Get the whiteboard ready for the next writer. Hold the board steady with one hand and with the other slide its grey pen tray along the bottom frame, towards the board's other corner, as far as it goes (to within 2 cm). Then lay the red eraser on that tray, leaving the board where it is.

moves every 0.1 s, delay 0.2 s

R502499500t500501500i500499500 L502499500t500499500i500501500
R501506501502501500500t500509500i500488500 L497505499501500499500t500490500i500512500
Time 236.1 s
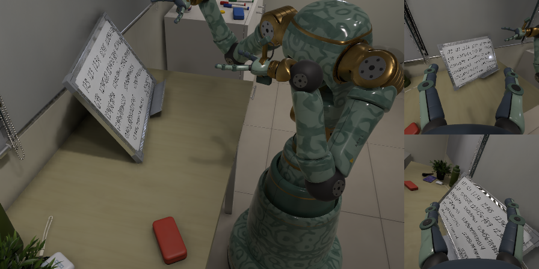C539 R474595513437507423429456555083t500451596i500549597e533646544 L517592430417507556556507582083t500550596i500451597e571646389

R501516503506502500500t500512500 L490513499503501497500t500488500i500512500
R500528506511503500500t500511499i500490499 L483522498506501495500t500489500i500511500
R500538508515505499500t500508499i500490499 L476529498508501494500t500492499i500508499
R501544509517505499500t500507500i500489500 L472534498509501492500t500494500i500504500
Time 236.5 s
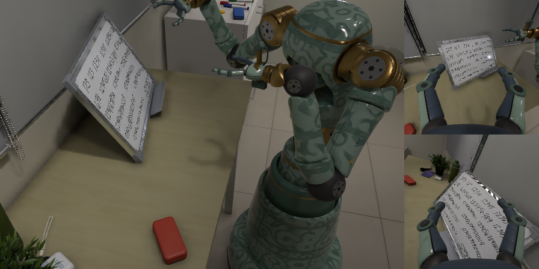C539 R473602514435514426430452553064t500462597i500537597e536649544 L512598430418508557557501582065t500538597i500463597e573650391

R502545510518504499500t500506500i500488500 L471537497509501491500t500497500i500501500
R502545512518504499500t500505500i500488500 L470538497509501492500t500492501i500521498e502511516
R503545513518504498500t500505500i500495500 L470538497509501492500t500501500i500502500e498508516
R504545513518503498500t500507500i500495500 L470537497509501491500t500498500i500507500e495505514
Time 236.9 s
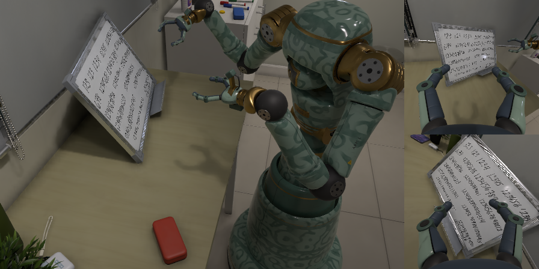C539 R473622519430533437432440543044t500470596i500525597e547653542 L499614429420510560558483580051t500532597i500470597e576656398

R505544514518503498500t500508500i500496500 L470537497509501491500t500502499i500492500
R505543515518503497500t500502500i500498500 L470537497508501491500
R506540515517502497500t500513497i500480493 L470537497508500491500
R506534512514501497500t500504500i500499500 L471536497508500491500t500501500
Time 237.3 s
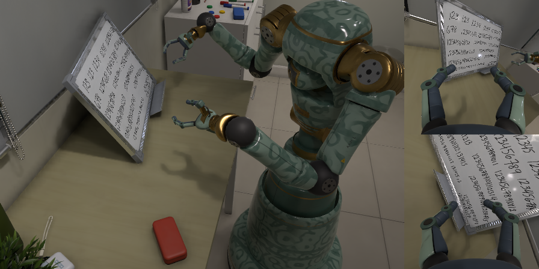C539 R475642526429551452432433529032t500477596i500520597e557656541 L486630428423513563556465575049t500531596i500471597e573657403

R505525510511501497500t500517495i500478491 L472534497508500491500
R503514506507501499500t500498501i500508502 L477529497507500493500
R502505502503500500500i500508502 L483522498505500495500
L491512498503500496500
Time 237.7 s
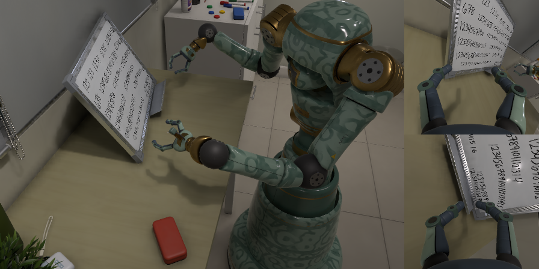C539 R476654530431561462429432519005t500489594i500505593e563656541 L473645427425515565550450570052t500532596i500469597e566655407

L497504499
hold
hold
hold
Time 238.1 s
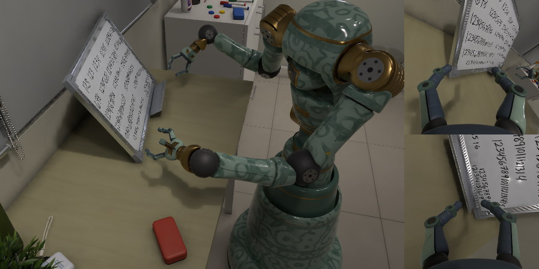C539 R476655530431561462429432518025t500481596i500518597e563656541 L470649427426516565548446569052t500532596i500469597e564653408

hold
hold
R502498499 L503498499
hold
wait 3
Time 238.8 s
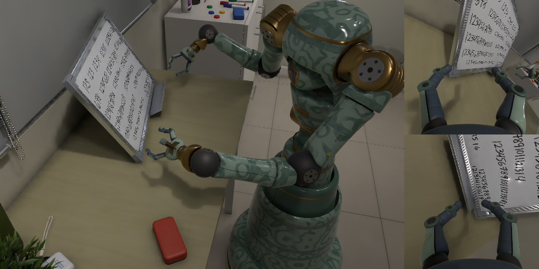C539 R477654530431561462429432518025t500481596i500518597e563656541 L471649427426516565548446569052t500532596i500469597e564654407

Re505489513
Re510478525
Re510473528
R501498500e507472526
Re505470524
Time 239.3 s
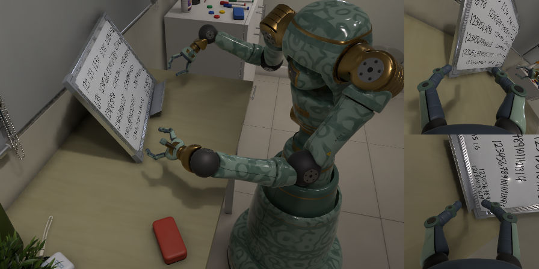C539 R477654530431562462429432518026t500481596i500518597e566648549 L471649427426516565548446569052t500532596i500469597e564654407

Re503468523
Re501474517
hold
hold
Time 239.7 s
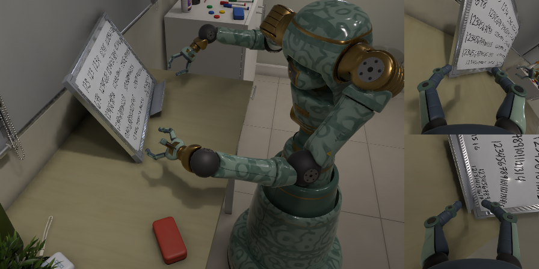C539 R477654530431562462429432518026t500481596i500518597e568636558 L471648427426516565548446569052t500532596i500469597e564653407

hold
L501498500
Re499501502 Le497504502
R502498500e498504502 L501498500e497508501
Re497508502 Le497511498
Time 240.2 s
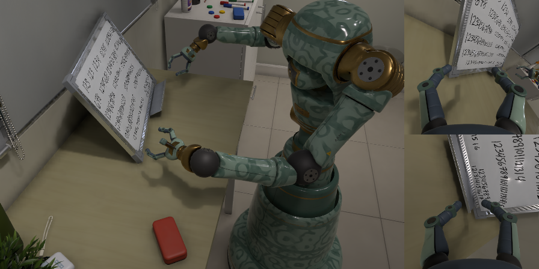C539 R477654530431561462429432518026t500481596i500518597e568635559 L471648427426516565548446569052t500532596i500469597e564654408

Re497510502 Le496513495
Re496511502 L502498500e496515495
Re495512502 Le495516495
Re495513502 Le494516495
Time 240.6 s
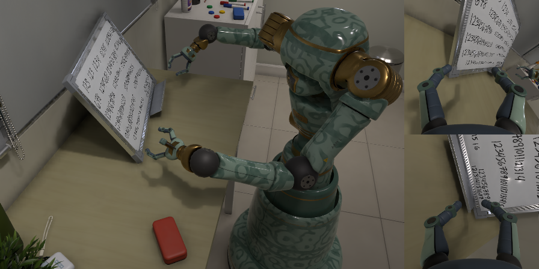C539 R477654530431562462429432518026t500481596i500518597e568639559 L471648427426516565548446569052t500532596i500469597e563660406

Re495513502 Le493516495
Re495512502 Le493515495
R501499500e495511502 Le494513495
Re495510501 L501499500e494511496
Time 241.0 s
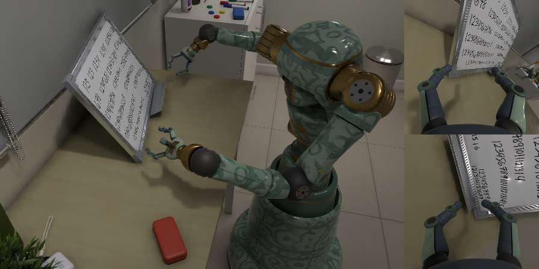C539 R477654530431562462429432518026t500481596i500518597e566645560 L471648427426516565548446569052t500532596i500469597e560667404

Re496508501 L501500500e495509497
R501500500 Le496506498
R501500500 L502500500
hold
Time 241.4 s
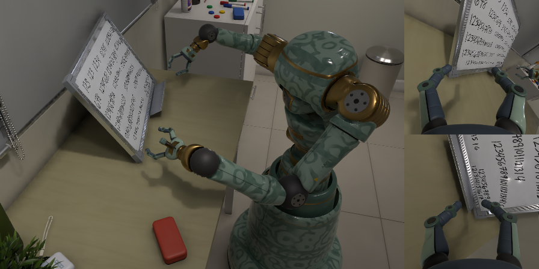C539 R477654530431562462429432518026t500481596i500518597e565649560 L471648427426516565548446569052t500532596i500469597e558671403

hold
hold
hold
hold
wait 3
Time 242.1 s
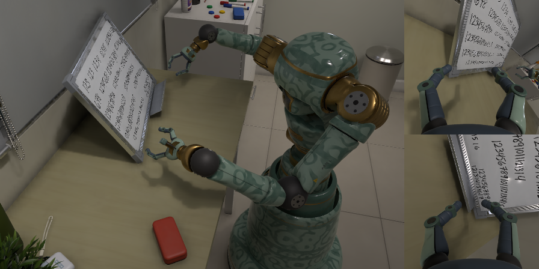C539 R477654530431561462429432518026t500481596i500518597e565649560 L471648427426516565548446569052t500532596i500469597e558671403

hold
R499509499 L492504502
R496520499 L483510504
R492525500 L477514506500501500500
R490523500500501500500 L475514507
R489518500 L476513508
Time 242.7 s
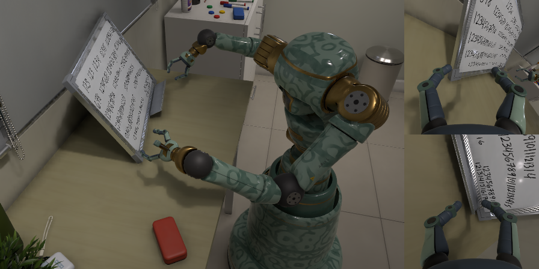C539 R474662530431561462429432518026t500481596i500518597e564651560 L464652429426516566549446568052t500532596i500469597e555669405

R488512499 L478511509
R488508499 L483507510
R490506500t500504500i500496500 L487504510
R494503500 L489502510
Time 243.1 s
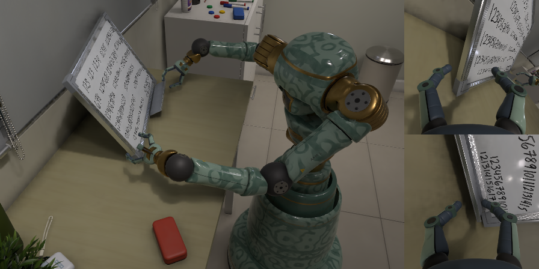C539 R469668530431562463429432519026t500481596i500518597e560652559 L454658433426516566549446568052t500532596i500469597e548664410

Rt500504500i500495500 L490502509
Rt500504500i500495500 L491501508
Rt500504500i500496500 L492501508
Rt500504500i500495500 L496500505
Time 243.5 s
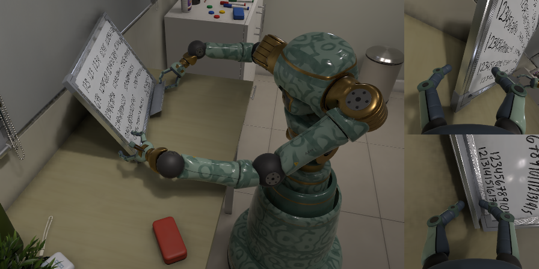C539 R467669530431562463429432519014t500487596i500512597e558652560 L449659437426516566549446568052t500532596i500469597e544659413

Rt500504500i500495500
Rt500504500i500495500
Rt500504500i500495500 Lt500495500i500505500
Rt500504500i500495500
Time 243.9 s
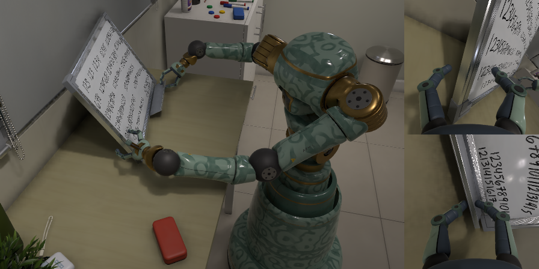C539 R467669530431562463429432519006t500491596i500508597e558652560 L448659438426516566549446568052t500532596i500469597e542658414

Rt500504500i500495500 Li500505500
Rt500501500i500498499 Lt500497500i500505500
Rt500510495i500484491 Lt500496500i500505500
Rt500519487i500473478 Lt500495500i500505500
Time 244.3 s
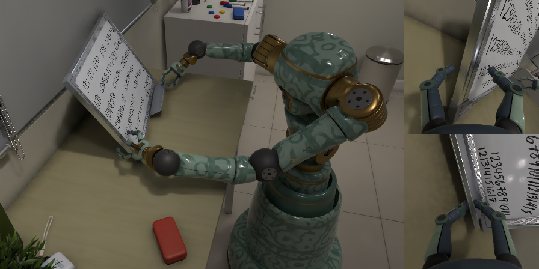C539 R467669530431562463429432519001t500494597i500505597e558652560 L448659438426516566549446568041t500527596i500475597e542658414

Rt500524481i500468469 Lt500495500i500505500
Rt500523482i500469471 Lt500495500i500505500
Lt500495500i500505500
Lt500495500i500505500
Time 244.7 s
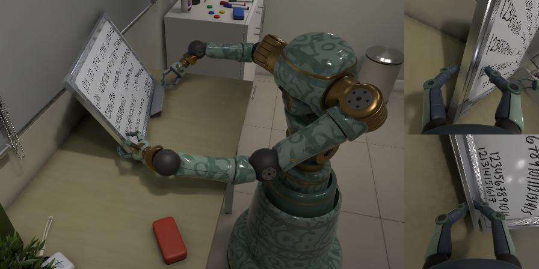C539 R467669530430561463430432519000t500495596i500504596e558652559 L448659438426516566549446568029t500521596i500480597e542658414

Lt500495500i500505500
Lt500495500i500505500
Lt500495500i500505500
Lt500495500i500505500
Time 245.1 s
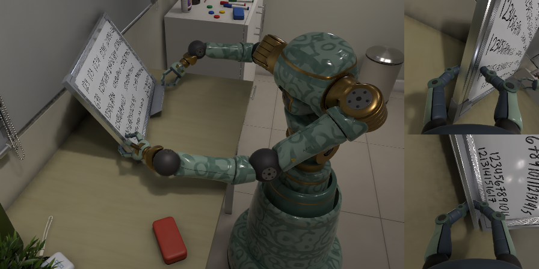C539 R467669530430561463430432519000t500495596i500504596e558652559 L448659438426516566549446568019t500515596i500485597e542658414

Lt500495500i500501500
Lt500494498i500510496
Lt500485492i500525486
Lt500477485i500535474
Lt500476484i500534473
Li500534474
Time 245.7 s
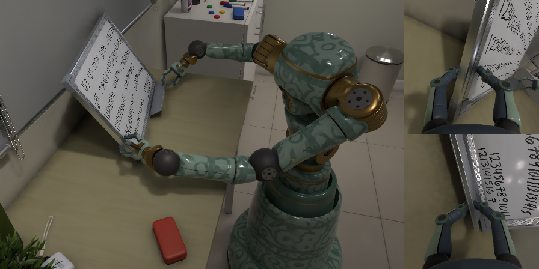C539 R467669530430561463430432519000t500495596i500504596e558652559 L448659438427516566549446568012t500511596i500488596e542658414

hold
hold
R501499495
R501499489
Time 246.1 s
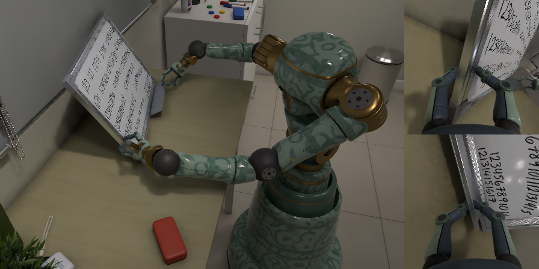C539 R467669530430561463430432519000t500495596i500504596e558652559 L448659438427516566550446568010t500509595i500489596e542658414

R501499482
R501499477 Lt500479487i500534472
R501499473
R501499470
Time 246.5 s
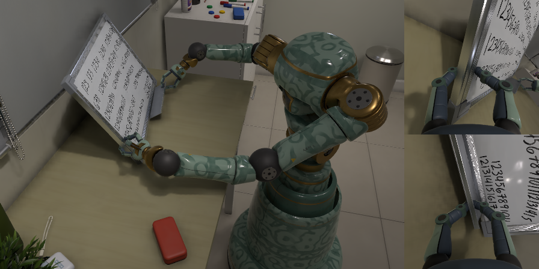C539 R467669522430561463430431519000t500495596i500504596e557653559 L448659438427516566549446568009t500508594i500488596e542658414

R502499468
R502499468
R501499469
R501499469e478499498
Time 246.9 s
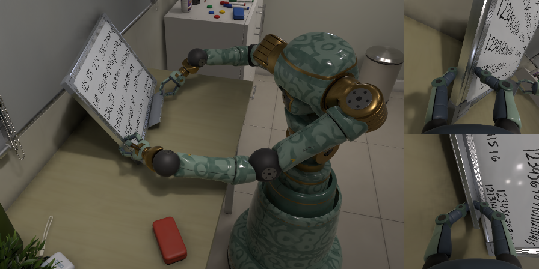C539 R467669511430561463430432519000t500495595i500504596e551654558 L448659438427516566549446568009t500508594i500488596e542658414

R501499469
R501499469 Lt500480488i500534473
R502499469
R502499470
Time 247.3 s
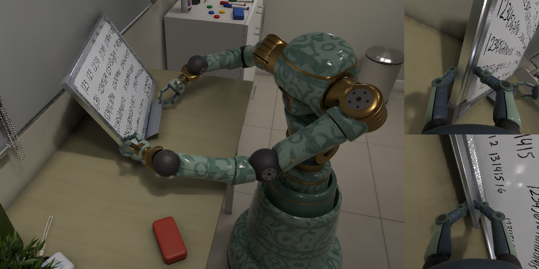C539 R467669496430561463430432519000t500495595i500504596e542655557 L448659438427516566549446568009t500508594i500488596e542658414

R501498474
R501499479
R501499484
R501499488
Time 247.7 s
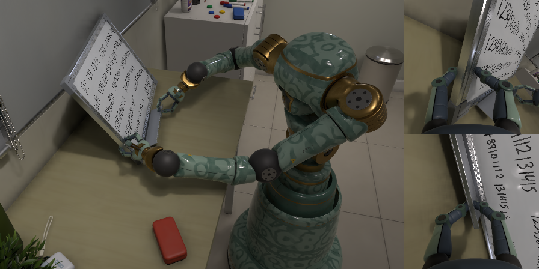C539 R467669487430561463430432519000t500495596i500503596e533655554 L448659438427516566549446568009t500508594i500488596e542658414

R501499493
hold
Lt500482490i500535472
hold
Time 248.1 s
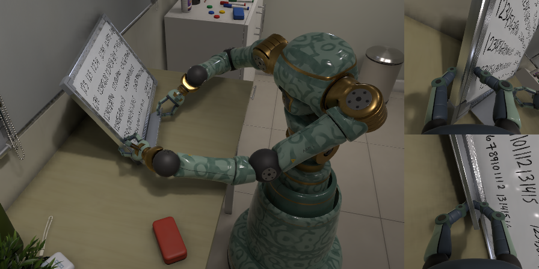C539 R468669484430562463430432519000t500495595i500503596e530655553 L448659438427516566549446568009t500507594i500488597e542658414

Lt500486493i500529481
Lt500495498i500512496
Lt500501500i500499500
Lt500503500i500498500
Lt500506501i500497500
Lt500517502i500489499
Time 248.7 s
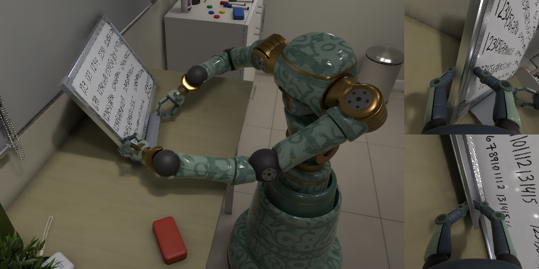C539 R467669484430561463430432519000t500495595i500503596e530655553 L448659438427516566549446568014t500508594i500483597e542658414

Lt500515502i500488499
Lt500511501i500489498
Li500496500
Lt500502500i500501500
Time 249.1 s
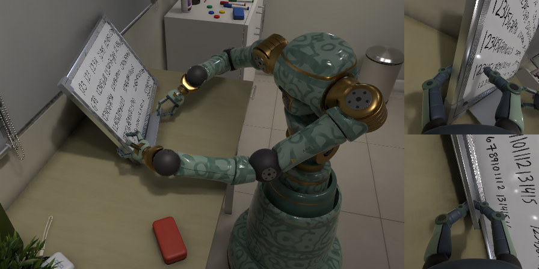C539 R467669483430561463430432519000t500495595i500503596e530655552 L448659438426516566549446568041t500524596i500472597e542658414

L503499499t500507500i500497500
L509497494i500497500
L515495487
R499499500500501500500 L519493484
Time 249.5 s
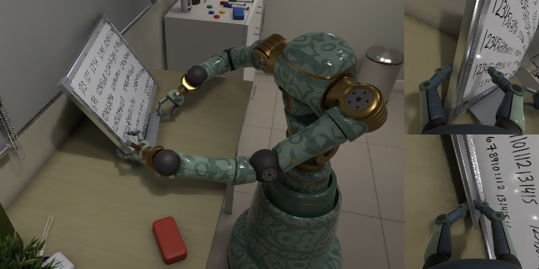C539 R467669483430561463430432519000t500495595i500503596e530655552 L450659436426516566549446568050t500531596i500469596e544660413

R496499499500503499500 L520491482e512512489
R491499497500505499500t500523482i500470473 L518487482
R487499496500507499500 L515484482
R485499496500509499500e482500489 L512484484
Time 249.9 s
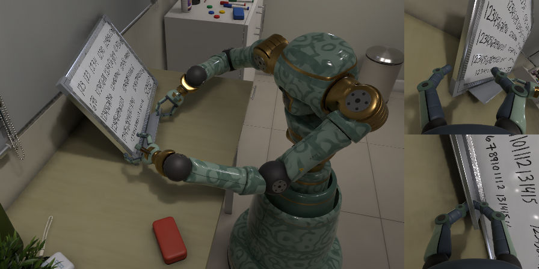C539 R466669483430562465430432521000t500495595i500503596e527655551 L457655430426516566549446568052t500532596i500469597e549665408

R484498496500509500500 L510486487
R484498497500509500500 L506491493
R486499497499508499500
R489500498499506499500
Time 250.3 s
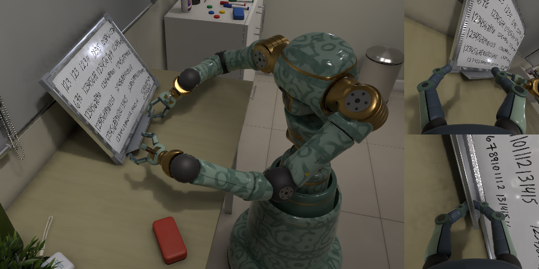C539 R458668481426562476433433531000t500495595i500503596e520656546 L460650424426516566549446568052t500532596i500469597e551665403

R492500498500504499500
hold
hold
hold
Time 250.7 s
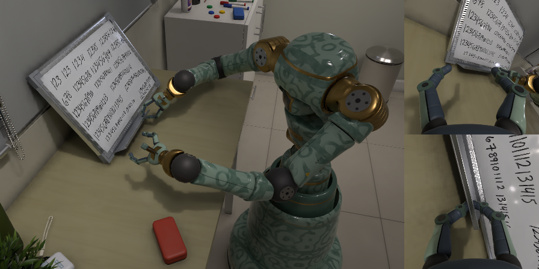C539 R455669481425563479434433535000t500495595i500503596e518658542 L460650424426516566549446568052t500532596i500469597e551664403

hold
Rt500519488i500475482
Rt500507497i500490496
Rt500499500i500501500
Rt500497500i500503500
Rt500495500i500505500
Rt500490500i500512500
hold
